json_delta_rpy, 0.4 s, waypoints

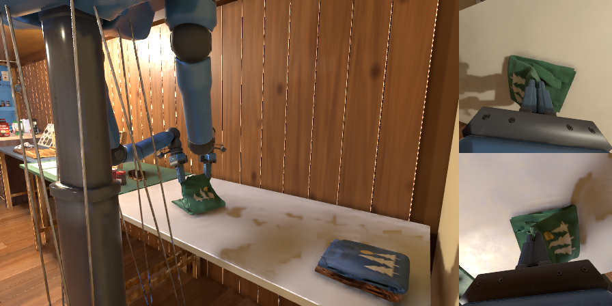R 553 13 139, 3 5 -100, -49 -87 -5, 4. L 434 86 138, -11 -29 -95, 47 83 -31, 6. Base. Camera -557 -627 482, 89 41 -17, 42 -91 0

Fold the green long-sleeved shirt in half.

{"right": {"position": {"x": 1.0, "y": 1.6, "z": -0.8}, "rotation": {"roll": -0.7, "pitch": 0.4, "yaw": 0.0}, "grip": 0.02}, "left": {"position": {"x": 1.0, "y": 1.6, "z": -0.9}, "rotation": {"roll": -0.7, "pitch": 0.4, "yaw": 0.0}, "grip": 0.08}, "base": {"forward": -0.1, "left": -0.2, "turn_left": 0.0}}
